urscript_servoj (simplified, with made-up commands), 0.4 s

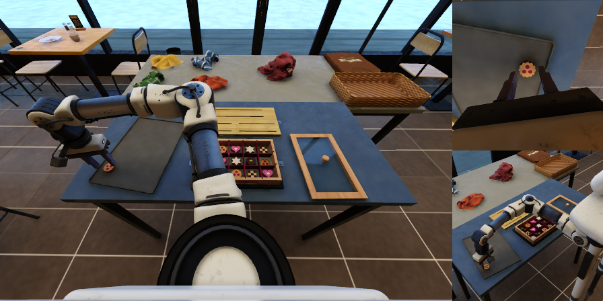R joints -6 99 -92 93 -81 87 -93, 568 437 28, 0 1 -100, -21 98 1, 44. Torso joints 592. Base. Head 0 52. Camera 246 0 511, 62 0 -78, 0 -100 0
servoj([-0.1120, 1.7321, -1.6082, 1.6230, -1.4173, 1.5193, -1.6224])
rq_move(153)
set_torso([0.592])
set_base([0.000, 0.000, 0.0000])
set_head([0.0002, 0.9005])

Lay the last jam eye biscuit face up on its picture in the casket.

servoj([-0.1100, 1.7097, -1.6317, 1.6298, -1.4411, 1.4958, -1.6197])
